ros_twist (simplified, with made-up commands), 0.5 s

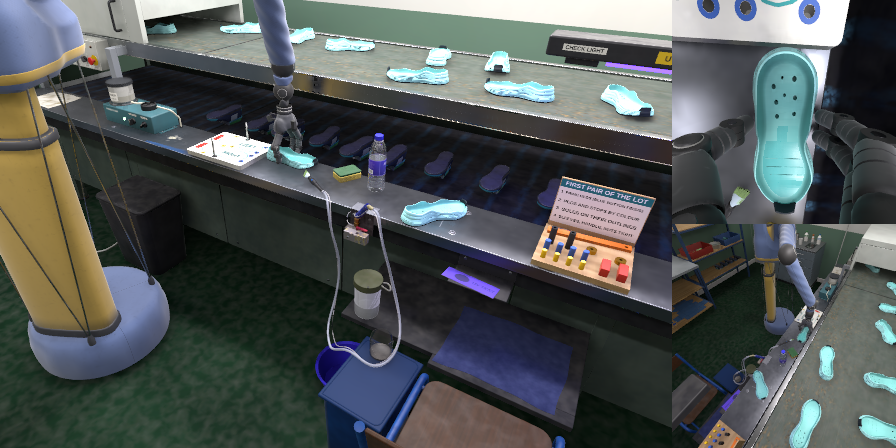R 303 -821 778, 0 1 -100, 88 -48 0, 80, tips 0 -52 176, 15 50 178, -15 51 178. Base. Camera -1387 -1118 1562, 83 4 -55, 6 -100 1

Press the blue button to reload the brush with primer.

twist: {linear: {x: -0.001, y: -0.001, z: 0.053}, angular: {x: 0.00, y: 0.00, z: 0.00}}
gripper: {position: 0.080}
thumb: {thumb_x: 0.000, thumb_y: 0.000, thumb_z: 0.000}
index: {index_x: 0.000, index_y: 0.000, index_z: 0.000}
middle: {middle_x: 0.000, middle_y: 0.000, middle_z: 0.000}
cmd_vel: {linear: {x: 0.000, y: 0.000}, angular: {z: 0.000}}
